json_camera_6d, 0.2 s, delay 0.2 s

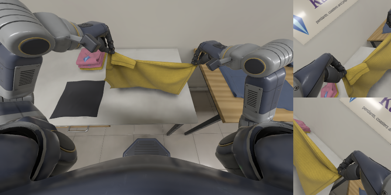R 222 -164 448, -9 16 98, -25 -96 13, 0, tips 15 42 124, 22 48 125, 6 50 126, -13 47 122, -27 49 109. L -138 -182 380, 13 17 98, -33 94 -12, 0, tips 12 -45 123, 21 -46 124, 4 -53 126, -13 -47 121, -28 -49 110. Base. Head 0 60. Camera 1413, 0 -50 -87
{"right": {"position": [0.222, -0.164, 0.448], "rotation": [-0.963, 0.236, -0.130, -0.252, -0.959, 0.128], "gripper": 0.000, "thumb": [0.015, 0.042, 0.124], "index": [0.022, 0.048, 0.125], "middle": [0.006, 0.050, 0.126], "ring": [-0.013, 0.047, 0.122], "little": [-0.027, 0.049, 0.109]}, "left": {"position": [-0.138, -0.182, 0.380], "rotation": [0.936, 0.306, -0.176, -0.329, 0.936, -0.121], "gripper": 0.000, "thumb": [0.012, -0.045, 0.123], "index": [0.021, -0.046, 0.124], "middle": [0.004, -0.053, 0.126], "ring": [-0.013, -0.047, 0.121], "little": [-0.028, -0.049, 0.110]}, "base": [0.000, 0.000, 0.000], "head": [-0.002, 1.048]}

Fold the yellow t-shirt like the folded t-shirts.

{"right": {"position": [0.222, -0.177, 0.397], "rotation": [-0.963, 0.234, -0.132, -0.245, -0.966, 0.078], "gripper": 0.001, "thumb": [0.019, 0.077, 0.105], "index": [0.018, 0.029, 0.115], "middle": [0.005, 0.039, 0.120], "ring": [-0.013, 0.047, 0.122], "little": [-0.027, 0.049, 0.109]}, "left": {"position": [-0.137, -0.200, 0.331], "rotation": [0.938, 0.301, -0.170, -0.317, 0.946, -0.072], "gripper": 0.000, "thumb": [0.020, -0.076, 0.105], "index": [0.018, -0.029, 0.115], "middle": [0.005, -0.041, 0.120], "ring": [-0.012, -0.047, 0.122], "little": [-0.028, -0.050, 0.110]}, "base": [0.000, 0.000, 0.000], "head": [0.000, 1.046]}
